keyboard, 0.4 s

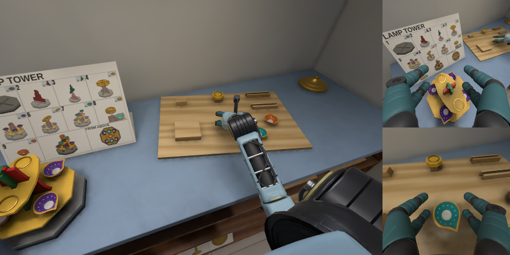R 158 502 556, 5 58 81, 100 -1 -6, 64, tips 19 -41 131, 19 40 131, -19 40 131, -19 -40 131. L -446 257 213, 22 57 79, 96 1 -27, 64, tips 19 40 131, 19 -40 131, -19 -40 131, -19 40 131. Base. Head -34 45. Camera 1352, 0 71 71, 100 0 0

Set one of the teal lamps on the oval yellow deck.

R> f2 x2 thumb 0 3 0 index 0 -3 0 middle 0 -3 0 ring 0 2 0 L> x1
